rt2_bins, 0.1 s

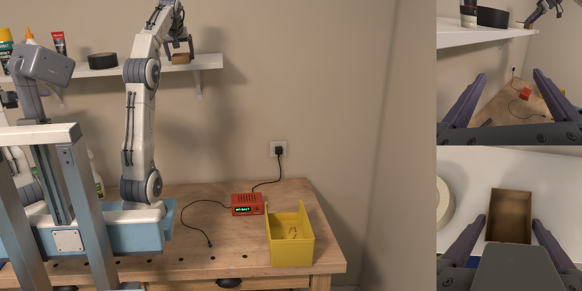R 763 -286 683, 63 0 -77, 0 -100 0, 80. L 622 214 604, 43 -90 -7, -87 -43 25, 80. Camera -597 -457 894, 91 3 -41, 1 -100 -7

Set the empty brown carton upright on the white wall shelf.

0 114 128 140 128 128 128 1 128 128 128 128 128 128 0
